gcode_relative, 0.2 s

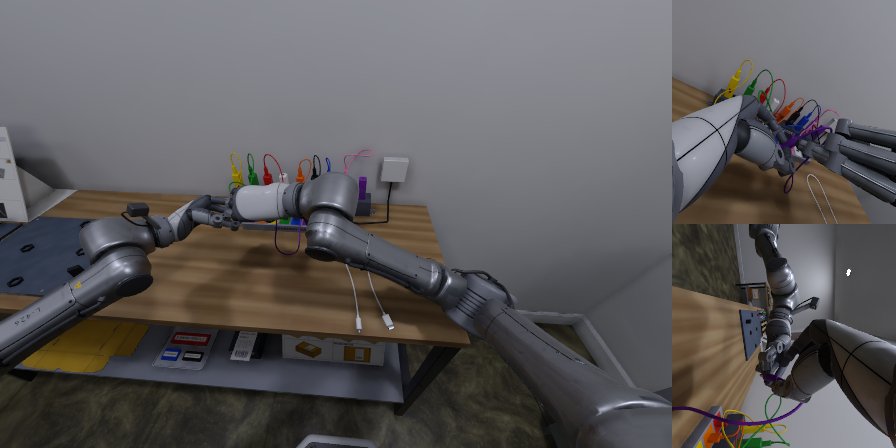R 538 238 213, 61 56 -56, -45 83 33, 14, tips 15 29 134, 16 72 135, 7 47 81, -11 43 72. L 555 257 179, 21 -91 -34, -97 -23 0, 0, tips 18 -40 122, 19 -62 123, 7 -49 68, -11 -47 60. Base. Head 4 42. Camera 138 9 555, 74 5 -67, 7 -100 0

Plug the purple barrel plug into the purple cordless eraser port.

T1 G91 G1 X6.6 Y5.9 Z-5.6 A0.0 B0.0 C0.0 S13.6
